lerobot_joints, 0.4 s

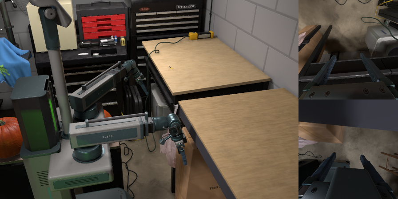R joints 0 4 9 0 -76 0, 520 -170 50, 24 0 -97, 0 -100 0, 80. L joints 51 53 56 21 -73 -54, 478 567 67, 44 1 -90, 0 100 1, 80. Torso joints 524. Camera 114 -1273 1073, 18 85 -50, 98 -22 -1
{"right_j1.pos": 0.2, "right_j2.pos": 4.0, "right_j3.pos": 8.9, "right_j4.pos": 0.3, "right_j5.pos": -76.2, "right_j6.pos": -0.2, "right_grip.pos": 100, "left_j1.pos": 50.9, "left_j2.pos": 52.7, "left_j3.pos": 55.9, "left_j4.pos": 20.8, "left_j5.pos": -73.3, "left_j6.pos": -54.1, "left_grip.pos": 100, "t1.pos": 523.7}

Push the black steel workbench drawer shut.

{"done": true}
